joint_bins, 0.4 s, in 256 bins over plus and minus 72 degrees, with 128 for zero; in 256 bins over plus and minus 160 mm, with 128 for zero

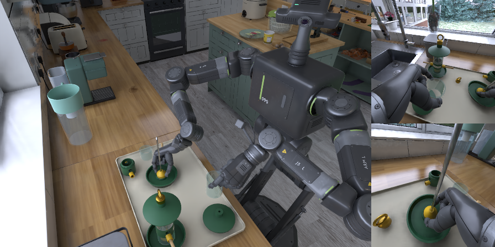R joints 74 32 -99 105 -150 86 -34, 516 -119 33, 34 29 -90, 59 -81 -3, 21, tips 17 21 125, 15 70 126, 6 45 62, -10 43 56, -22 42 51. L joints 62 53 -68 140 31 -85 121, 413 121 177, 29 -53 -80, -87 -48 0, 35, tips 15 -13 124, 15 -81 125, 7 -45 63, -10 -43 56, -22 -42 51. Torso joints 391. Base. Camera 757 575 860, -36 -69 -62, -87 49 -3

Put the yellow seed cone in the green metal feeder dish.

128 128 128 128 128 128 128 67 128 119 129 127 136 129 128 128 128 128 128 128 128 128 128 128 128 128 128 128 128 128 52 128 128 128 128 128 128 128 128 128 128 128 128 128 128 128 128 128 128 128
